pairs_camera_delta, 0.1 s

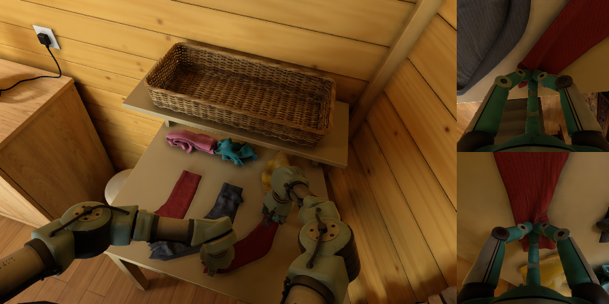R 154 219 929, -5 59 80, -47 -72 51, 0, tips 0 -9 146, 5 5 147, -5 4 146. L -35 340 817, -4 62 78, 99 -8 12, 1, tips 0 8 147, 7 -4 147, -8 -4 147. Base. Camera 874, 7 -61 -79

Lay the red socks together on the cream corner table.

R: position x=+0 y=-8 z=-10 grip=+50 thumb thumb_x=+0 thumb_y=+34 thumb_z=-26 index index_x=-37 index_y=-23 index_z=-42 middle middle_x=+37 middle_y=-23 middle_z=-41 | L: position x=+0 y=-7 z=-9 rotation rx=+0.0 ry=+0.0 rz=-0.1 grip=+49 thumb thumb_x=+0 thumb_y=-34 thumb_z=-27 index index_x=-38 index_y=+22 index_z=-42 middle middle_x=+40 middle_y=+23 middle_z=-43 | base forward=+0 left=+0 turn_left=+0.0
